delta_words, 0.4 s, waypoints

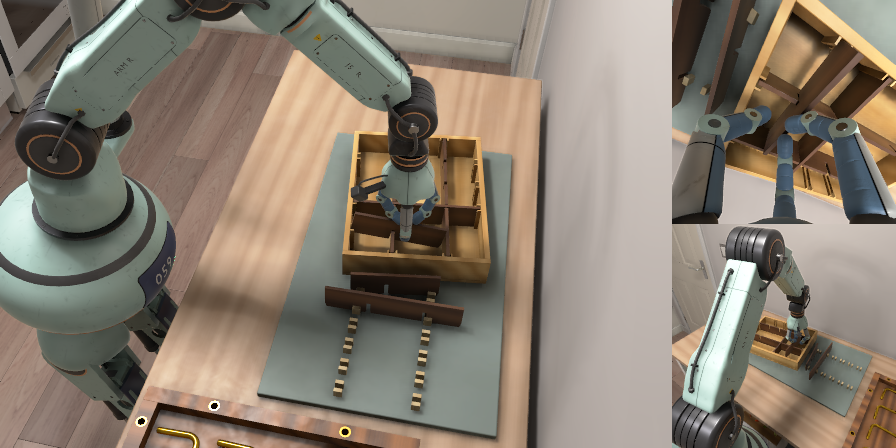R 119 927 865, 3 100 1, 8 -2 100, 20, tips 0 -24 147, 7 6 139, -18 12 143. Base. Camera 1024, 0 73 68, 100 0 0

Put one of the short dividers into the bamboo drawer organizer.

R left 6 tipnear 1 tipleft 2 open 37t500500500i540520513m490503509 B499500500
